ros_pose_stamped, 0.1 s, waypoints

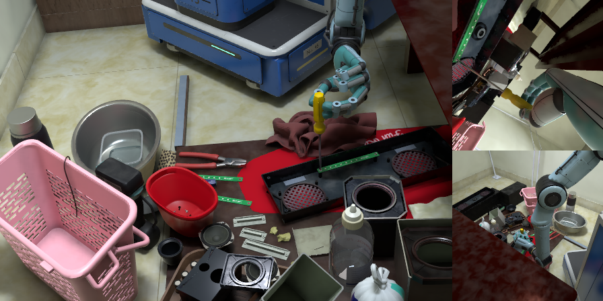R 498 532 226, 100 -5 1, 6 100 -3, 17, tips 18 39 148, 28 73 149, 8 73 149, -12 51 66, -26 49 61. Camera 1322 1165 1002, -50 -58 -65, -70 71 -10
pose: {position: {x: 0.4979, y: 0.5323, z: 0.2263}, orientation: {x: 0.009, y: 0.703, z: -0.030, w: 0.711}}
gripper: {position: 0.0166}
thumb: {thumb_x: 0.0175, thumb_y: 0.0388, thumb_z: 0.1476}
index: {index_x: 0.0282, index_y: 0.0733, index_z: 0.1493}
middle: {middle_x: 0.0078, middle_y: 0.0730, middle_z: 0.1488}
ring: {ring_x: -0.0119, ring_y: 0.0515, ring_z: 0.0663}
little: {little_x: -0.0262, little_y: 0.0494, little_z: 0.0610}

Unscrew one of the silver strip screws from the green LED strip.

pose: {position: {x: 0.4988, y: 0.5294, z: 0.2232}, orientation: {x: -0.109, y: 0.696, z: 0.082, w: 0.705}}
gripper: {position: 0.0016}
thumb: {thumb_x: 0.0231, thumb_y: 0.0696, thumb_z: 0.1349}
index: {index_x: 0.0257, index_y: 0.0561, index_z: 0.1432}
middle: {middle_x: 0.0069, middle_y: 0.0597, middle_z: 0.1428}
ring: {ring_x: -0.0121, ring_y: 0.0518, ring_z: 0.0660}
little: {little_x: -0.0253, little_y: 0.0486, little_z: 0.0617}
